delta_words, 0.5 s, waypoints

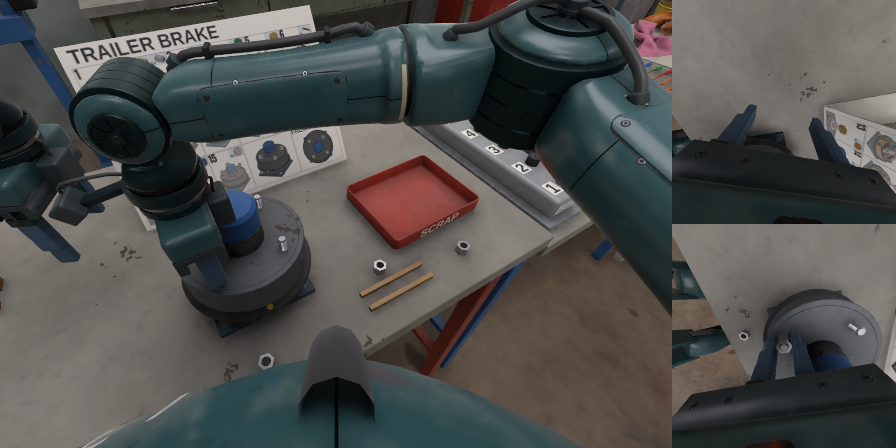R -151 335 225, 1 100 0, -49 1 87, 21. L -337 324 282, 0 100 0, -10 0 99, 74. Base. Camera 451, 0 75 66, 100 0 0

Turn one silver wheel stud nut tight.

R right 0 cw 63 tipright 1 close 8 L right 0 B500500500
